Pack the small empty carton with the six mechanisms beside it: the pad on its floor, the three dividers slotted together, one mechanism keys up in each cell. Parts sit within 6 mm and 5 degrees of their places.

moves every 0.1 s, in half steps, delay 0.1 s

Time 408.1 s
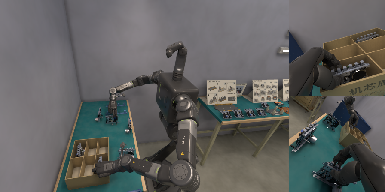C530 R449706508504597475516474405009t515536624i524560626m506560625r490542556l478542551e504646578 L450704379464587534592527529014t516468624i524439626m503438625r490457555l478458551e549635331

hold
hold
L503496500t500503501
L503490500t500504501
L503480500
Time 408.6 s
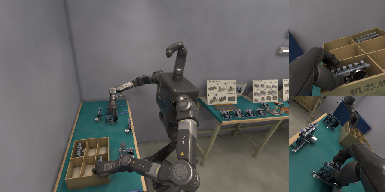C530 R449706508504597475516474405009t515536624i524560626m506560625r490542556l478542551e504646578 L451704379464587534592527529016t516470624i524439626m504439625r490457555l478458551e550634331

L500456500
L500432500497502500500t500499500
L502404501484506500500t499498500i500498500m501500500r500501502l500501501
L507390501472510500500t499497500m502499500r500502506l501502505e504432485
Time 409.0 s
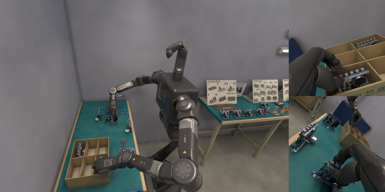C530 R449706508504597475516474405009t515536624i524560626m506560625r490542556l478542551e504646578 L451692379464588531592528527017t516471625i524439626m504439625r490457556l478458551e551627329

L517386501464514500500m502499500r500502505l500501504e511430486
L532398495462514500500r500503505l501501506e528442487
L556422488463514501500r500502503e550454488
L575444483466514501500r500501503l501501504e571468490
